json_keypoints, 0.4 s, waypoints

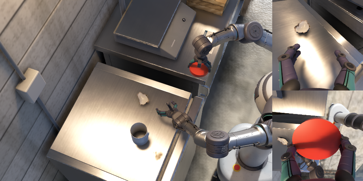R 379 7 215, -1 0 -100, -99 -17 1, 78, tips 0 -46 96, 8 43 97, -8 43 97. L 478 167 56, 67 -48 -57, -58 -81 0, 68, tips 0 40 96, 8 -39 97, -8 -39 97. Camera 183 857 1646, 25 -40 -88, -91 -40 -8
{"right": {"points": [379.5, 6.9, 334.7, 427.2, 15.2, 214.5, 330.4, -1.5, 215.0], "thumb": [0.0, -46.4, 96.4], "index": [7.6, 43.2, 97.4], "middle": [-7.6, 43.3, 97.5]}, "left": {"points": [398.2, 223.9, 125.0, 452.7, 130.9, 56.3, 504.0, 202.6, 56.5], "thumb": [0.0, 40.3, 96.2], "index": [7.6, -39.4, 97.0], "middle": [-7.6, -39.1, 96.9]}}

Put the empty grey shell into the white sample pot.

{"right": {"points": [379.6, 6.7, 334.7, 420.1, 13.8, 214.5, 337.7, -0.4, 214.9], "thumb": [0.0, -6.2, 96.4], "index": [7.6, 6.3, 95.4], "middle": [-7.6, 2.4, 94.4]}, "left": {"points": [468.4, 202.7, 116.5, 543.7, 125.5, 47.7, 576.0, 207.9, 47.4], "thumb": [0.0, 40.6, 96.2], "index": [7.6, -39.6, 97.1], "middle": [-7.6, -39.4, 96.9]}}
